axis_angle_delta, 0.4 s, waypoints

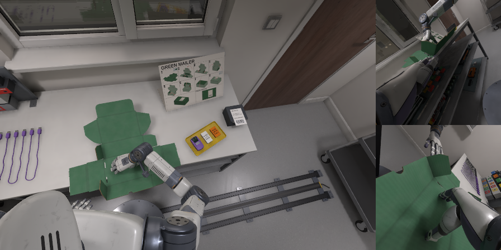R 350 32 755, 9 7 -99, -42 91 2, 96, tips 16 -13 122, 21 106 124, 4 106 125, -13 107 122, -28 104 102. L 101 217 695, 39 -27 -88, -73 49 -47, 29, tips 55 -104 75, 26 -143 97, 4 -153 101, -18 -142 101, -40 -123 85. Base. Camera 132 -185 1793, 44 -9 -89, 3 -99 12

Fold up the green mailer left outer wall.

right position: -0.5 -0.5 -1.5; rotation: -0.79 0.47 0.40 1.4; gripper: 8.9; thumb: 0.3 0.4 0.1; middle: 0.4 -0.6 0.2
left position: 2.9 -1.3 -4.2; rotation: -0.07 -0.15 0.99 10.2; gripper: 3.0; thumb: 0.0 0.0 0.0; index: 0.0 0.0 0.0; middle: 0.0 0.0 0.0; ring: 0.0 -0.3 -0.4; little: 0.0 0.0 -0.1
base: 0.0 0.0 0.0
